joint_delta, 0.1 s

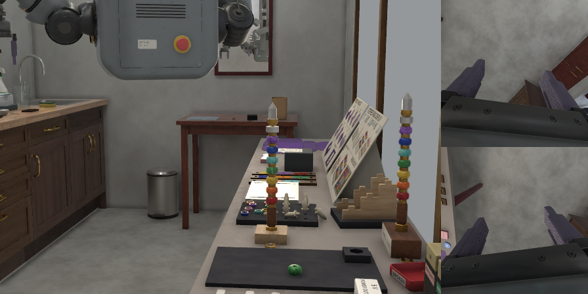R joints 145 9 -106 116 -56 46 -156, 320 24 1262, 0 0 -100, 0 100 0, 94. L joints 17 131 -8 130 -71 37 127, 296 445 1233, 0 0 -100, 0 100 0, 94. Torso joints 656. Base. Camera -1630 303 1242, 95 -29 -15, -29 -96 0

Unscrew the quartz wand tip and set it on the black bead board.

R500499500500500500500500 L502500499501500499500500 B482495440
